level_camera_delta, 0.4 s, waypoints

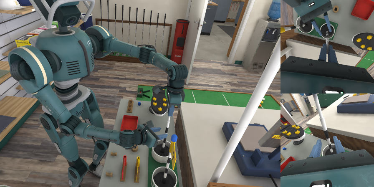R 141 651 619, 78 34 52, 56 0 -83, 40. L 169 534 636, 0 100 0, 2 0 100, 7. Base. Camera 836, 3 56 82, 100 -6 0

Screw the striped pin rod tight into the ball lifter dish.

R465513480480487513500 L500503500500603500493
